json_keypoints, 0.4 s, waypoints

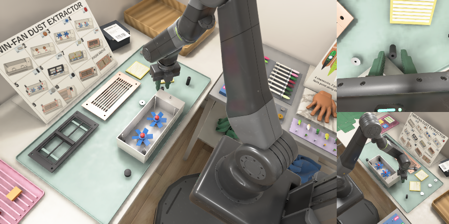R 481 -205 55, 0 0 -100, -58 -81 0, 32. Base. Camera 205 380 790, 21 -54 -82, -85 -51 12
{"arm": {"points": [480.8, -205.1, 174.6, 495.9, -184.1, 54.6, 465.6, -226.3, 54.7]}, "base": [0.0, 0.0, 0.000]}

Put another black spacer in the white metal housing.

{"arm": {"points": [480.7, -204.8, 173.6, 486.6, -196.8, 53.6, 475.0, -213.0, 53.6]}, "base": [0.2, 0.0, 0.000]}
